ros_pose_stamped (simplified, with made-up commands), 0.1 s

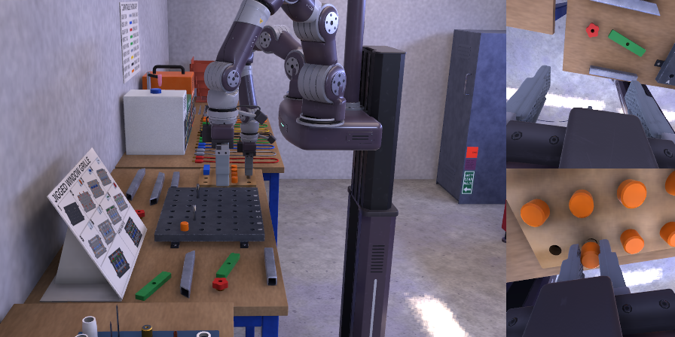R 231 -399 50, 0 -1 -100, 0 -100 1, 23. L 323 431 301, 0 0 -100, 0 -100 0, 94. Base. Camera 309 1671 692, -4 -96 -29, -100 4 2
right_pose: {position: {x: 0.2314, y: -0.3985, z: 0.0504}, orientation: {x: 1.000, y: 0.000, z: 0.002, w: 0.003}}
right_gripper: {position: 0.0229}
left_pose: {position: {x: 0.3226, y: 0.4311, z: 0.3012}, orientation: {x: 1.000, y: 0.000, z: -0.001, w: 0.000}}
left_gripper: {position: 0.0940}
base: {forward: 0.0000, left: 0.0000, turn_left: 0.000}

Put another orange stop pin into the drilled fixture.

right_pose: {position: {x: 0.2338, y: -0.3713, z: 0.0796}, orientation: {x: 1.000, y: 0.000, z: 0.001, w: 0.002}}
right_gripper: {position: 0.0000}
left_pose: {position: {x: 0.3225, y: 0.4319, z: 0.3013}, orientation: {x: 1.000, y: 0.000, z: 0.000, w: 0.000}}
base: {forward: -0.0002, left: -0.0001, turn_left: 0.000}
